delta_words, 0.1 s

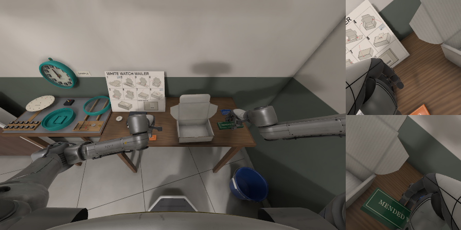R 352 570 423, 0 100 0, -10 0 99, 44, tips 14 21 134, 25 81 135, 7 81 135, -11 82 131. L -124 582 390, 0 100 0, -2 0 -100, 45, tips 12 -9 133, 17 -93 134, 7 -47 80, -11 -43 71. Base. Head 0 49. Camera 1478, 0 75 66, 100 0 0

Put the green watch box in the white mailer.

R left 53 near 1 cw 3 close 15t499512498i499494499m500497499r500499500 L left 3 down 9 ccw 1 close 5t501496495i500504495m500500500r500500500 B500500500
